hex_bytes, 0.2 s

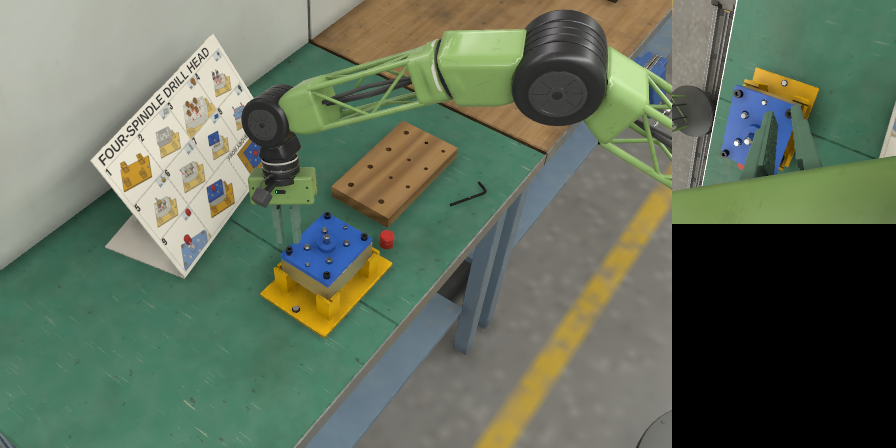R -82 1057 876, 7 93 -37, -99 11 9, 19. Base. Camera 1202, 0 75 66, 100 0 0

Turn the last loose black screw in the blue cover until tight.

7F580A8027D870947ED00800800800
